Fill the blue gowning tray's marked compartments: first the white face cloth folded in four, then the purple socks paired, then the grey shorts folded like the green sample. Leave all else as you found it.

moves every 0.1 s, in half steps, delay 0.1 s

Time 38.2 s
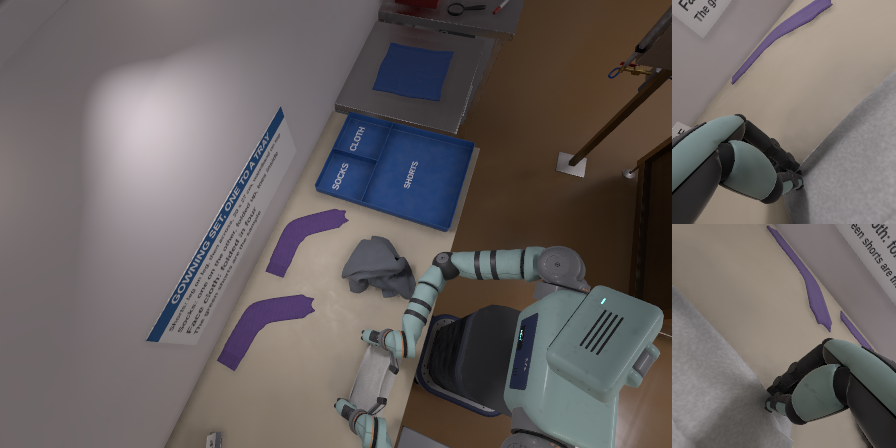C566 R504797270501600500407501537000t513533604i518541605m503541605e568758323 L482798220501600500593499463000t512469604i518459605m503457606e536735146

R509472500 L507470497
R511466499 L510464497
R513462498 L512460497
R514460497 L513458496m502516490
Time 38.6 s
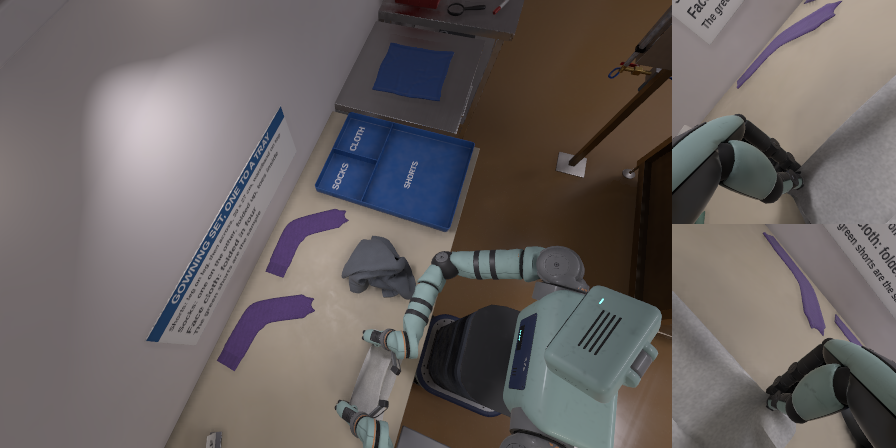C566 R505790269500600500407500537000t512534604i518542606m503540605e567757324 L483791219500600501593500462000t513469604i518459605m503457606e537730144

R516460497 L515458495
R518460496 L517460494
R520462495 L519460493
R522462494e489484501 L521462492t507460474
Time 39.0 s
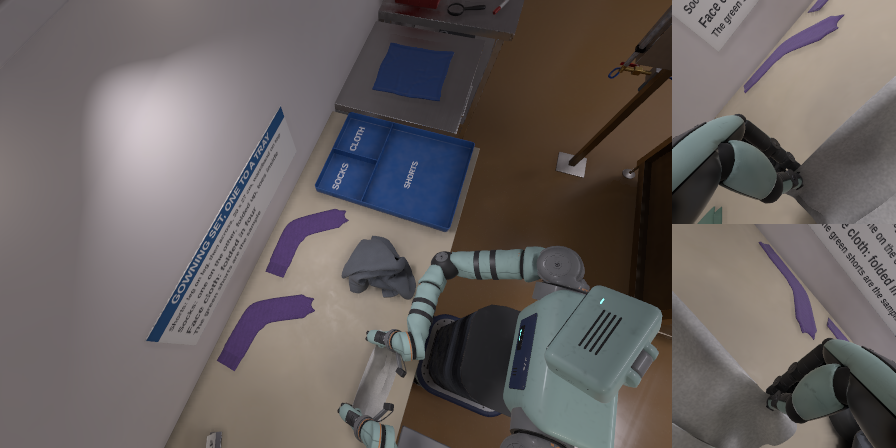C566 R508782268500600500407500537000t512534604i518542606m503540605e567756323 L487783218500600500593500462000t512469604i518459605m503457606e539723142

R523464493e484470508 L522464491
R524468495e483462511 L524466490
R528468493e483456511 L526466490
R530472492e483454511 L527470491
